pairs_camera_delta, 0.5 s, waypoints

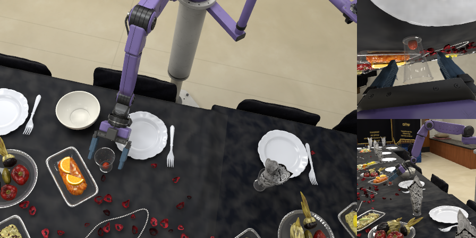R -239 136 1169, -31 95 10, 95 31 -3, 94. Camera 1919, 13 -47 -87

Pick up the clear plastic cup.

position x=-4 y=+13 z=+1 rotation rx=+0.0 ry=+0.0 rz=+0.1 grip=-40
